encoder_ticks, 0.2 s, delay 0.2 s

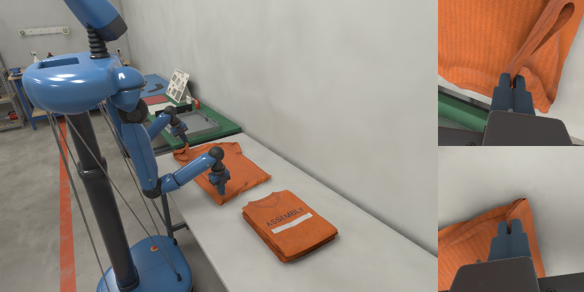R joints 8 -3 118 1 -111 82, 412 -260 75, 7 0 -100, -100 0 -7, 3. L joints 5 -6 133 2 -109 -94, 424 237 149, 31 0 -95, -95 1 -31, 5. Torso joints 700. Base. Camera -70 -1230 902, 40 79 -46, 88 -47 -5
2140,2011,3388,2055,789,2984,3,2100,1980,3560,2067,810,977,5,700,0,0,2048

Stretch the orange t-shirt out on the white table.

2130,2073,3299,2049,785,2991,6,2088,2104,3382,2059,799,985,7,700,0,0,2048
